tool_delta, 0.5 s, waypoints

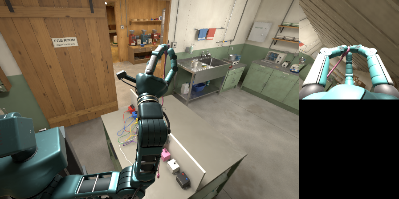R 50 107 423, 34 -71 61, 59 -34 -73, 10, tips 0 -14 152, 10 5 151, -13 8 153. Base. Camera 1943, 2 56 83, 100 -3 0

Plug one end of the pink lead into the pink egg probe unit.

R500498501500500500490t500504499i500500500m503496498 B554500502
